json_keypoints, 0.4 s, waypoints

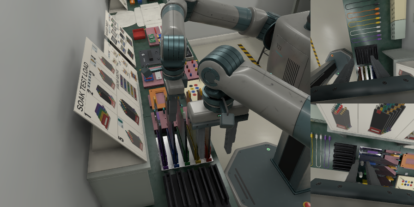R 604 90 287, 9 0 -100, -6 -100 0, 26. L 542 325 355, 0 0 -100, 100 -6 0, 60. Camera 720 712 893, -8 -75 -65, -97 20 -11
{"right": {"points": [593.5, 90.4, 406.7, 605.3, 112.7, 287.2, 602.5, 67.3, 287.1]}, "left": {"points": [542.4, 325.4, 474.8, 582.5, 323.0, 354.8, 502.2, 327.5, 354.8]}}

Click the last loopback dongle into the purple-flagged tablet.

{"right": {"points": [601.0, 31.1, 451.1, 612.8, 53.4, 331.6, 609.9, 8.0, 331.6]}, "left": {"points": [542.4, 325.5, 474.6, 582.4, 323.1, 354.6, 502.1, 327.6, 354.6]}}
